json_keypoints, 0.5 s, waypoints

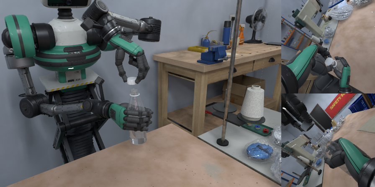R 573 87 166, 46 88 -8, 89 -46 7, 14, tips 16 35 121, 21 67 124, 4 61 122, -12 68 122, -27 90 109. L 555 39 290, 0 1 -100, -72 -69 -1, 24, tips 15 -27 123, 24 -66 125, 5 -67 125, -10 -43 56, -22 -42 51. Camera 1102 -283 474, -79 51 -35, 55 83 -3
{"right": {"points": [517.7, -19.1, 176.0, 558.4, 94.5, 165.0, 588.5, 78.9, 167.4], "thumb": [15.5, 34.8, 121.0], "index": [21.1, 66.6, 123.6], "middle": [4.1, 60.9, 121.8], "ring": [-12.3, 67.9, 121.7], "little": [-27.5, 90.2, 108.9]}, "left": {"points": [555.5, 37.4, 410.0, 539.4, 23.6, 289.9, 571.4, 54.5, 290.2], "thumb": [15.4, -27.2, 123.4], "index": [24.0, -66.2, 125.2], "middle": [5.5, -67.1, 124.8], "ring": [-10.2, -42.8, 55.7], "little": [-22.0, -41.9, 51.0]}}

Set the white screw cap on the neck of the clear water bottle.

{"right": {"points": [517.8, -18.0, 177.2, 564.6, 92.5, 166.3, 582.3, 83.3, 167.8], "thumb": [16.8, 56.3, 113.4], "index": [20.6, 56.2, 121.7], "middle": [4.1, 61.2, 121.6], "ring": [-12.3, 67.2, 121.7], "little": [-26.7, 88.8, 109.4]}, "left": {"points": [555.2, 36.8, 411.2, 544.0, 27.5, 291.1, 565.4, 48.6, 291.2], "thumb": [15.4, -40.1, 120.5], "index": [23.0, -60.2, 123.2], "middle": [6.5, -60.1, 122.8], "ring": [-10.2, -42.6, 55.8], "little": [-21.6, -41.9, 51.2]}}
